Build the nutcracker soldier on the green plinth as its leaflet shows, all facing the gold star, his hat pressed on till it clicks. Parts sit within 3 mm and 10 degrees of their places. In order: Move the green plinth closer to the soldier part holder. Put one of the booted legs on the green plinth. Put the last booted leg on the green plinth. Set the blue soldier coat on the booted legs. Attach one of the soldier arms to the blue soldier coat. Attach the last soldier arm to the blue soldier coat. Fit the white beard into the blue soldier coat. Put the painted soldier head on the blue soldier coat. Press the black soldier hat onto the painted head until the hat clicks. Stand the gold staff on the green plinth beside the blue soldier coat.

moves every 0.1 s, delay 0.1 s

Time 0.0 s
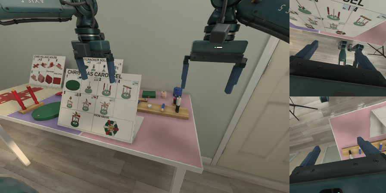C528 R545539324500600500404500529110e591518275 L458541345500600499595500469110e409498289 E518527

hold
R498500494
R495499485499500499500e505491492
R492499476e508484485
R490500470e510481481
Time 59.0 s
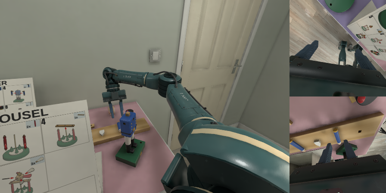C525 R466588363516591461593500537036e525542351 L375542228501600499562500578110e410499163 E448525

R500523499
R500523500500500500492
R500520500
R501516500
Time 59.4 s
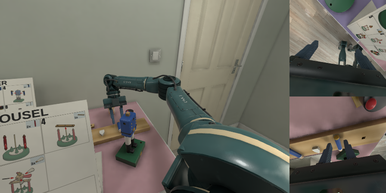C525 R466598363516591461593500538028e525545352 L375542228501600499562500578110e410499163 E448525

R500509500
R500503500
hold
R500500500500500500472
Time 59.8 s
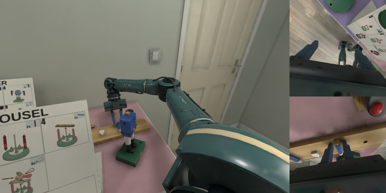C525 R466600363516591461593500538028e525546352 L375542228501600499562500578110e410499163 E448525

hold
hold
hold
hold
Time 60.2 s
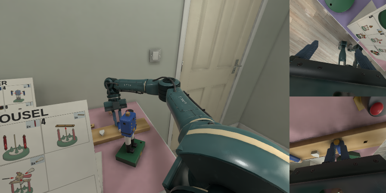C525 R466600363516591461593500538015e525546352 L375542228500600499562500578110e410499163 E448525

hold
R500489500e500492499
R500477499501500500500
R500464496505501499500
R501458493509502497500
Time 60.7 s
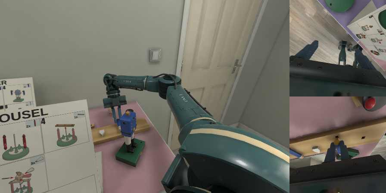C525 R466591362516592463593499537015e526542351 L375541228501600499562500578110e410499163 E448525

R502458491513503497500
R502462489516504496500
R501466488517505496500e506472493
R501468488517505497500e504466490
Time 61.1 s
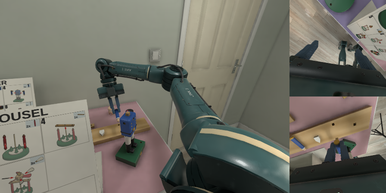C525 R467575358519597484594486530015e529531349 L375541228501600499562500578110e410499163 E448525

R502470487517505498500e504467489
R502471486517505498500e503472489
R502471484517505498500e501471487
R502471483517506498500e500471485
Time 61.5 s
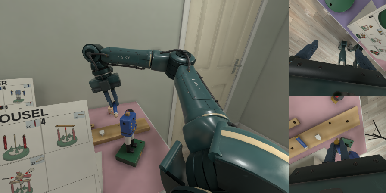C525 R468562352522597508596477518015e530518344 L375541228501600499562500578110e410499163 E448525

R502473481516506499500e500472484
R503475480516506499500e499470481
R503476477517506500500e498471480
R503478475517506500500
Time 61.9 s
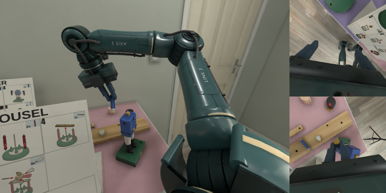C525 R469551343524592530597474503015e530506336 L375541228501600499562500578110e410499163 E448525

R504482473517505500500
R505486471517505500500
R505492470517506501500
R505498469517506502500
